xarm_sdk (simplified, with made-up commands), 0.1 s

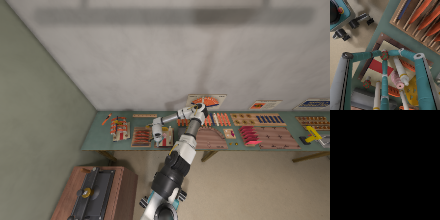R 280 -383 62, 3 -1 -100, 50 -87 3, 21, tips 0 -17 199, 14 8 199, -15 8 199. Base. Head -59 53. Camera 17 -75 1151, 31 -51 -80, -86 -51 0
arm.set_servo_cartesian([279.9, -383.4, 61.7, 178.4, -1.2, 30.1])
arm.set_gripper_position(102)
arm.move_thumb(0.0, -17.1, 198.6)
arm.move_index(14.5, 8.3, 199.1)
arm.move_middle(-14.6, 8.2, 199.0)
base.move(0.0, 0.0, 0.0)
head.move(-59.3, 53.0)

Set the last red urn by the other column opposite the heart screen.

arm.set_servo_cartesian([280.2, -383.6, 57.9, 178.3, -1.3, 30.1])
arm.set_gripper_position(29)
arm.move_thumb(0.0, -5.9, 195.0)
arm.move_index(0.3, -0.6, 193.9)
arm.move_middle(0.1, -0.4, 193.1)
base.move(0.0, 0.1, 0.0)
head.move(-59.2, 53.0)
